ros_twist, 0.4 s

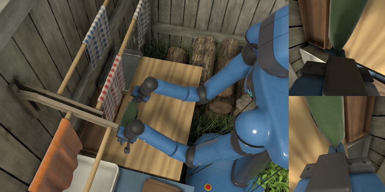R 624 -46 102, 44 0 -90, 90 0 44, 8. L 623 199 101, 44 0 -90, -90 0 -44, 7. Base. Camera 289 687 1423, 19 -50 -85, -96 -28 -5

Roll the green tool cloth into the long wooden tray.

right_twist: {linear: {x: 0.089, y: -0.001, z: 0.018}, angular: {x: -0.01, y: -0.20, z: 0.00}}
right_gripper: {position: 0.006}
left_twist: {linear: {x: 0.094, y: 0.000, z: 0.019}, angular: {x: 0.00, y: -0.20, z: 0.00}}
left_gripper: {position: 0.005}
cmd_vel: {linear: {x: 0.000, y: 0.000}, angular: {z: 0.000}}
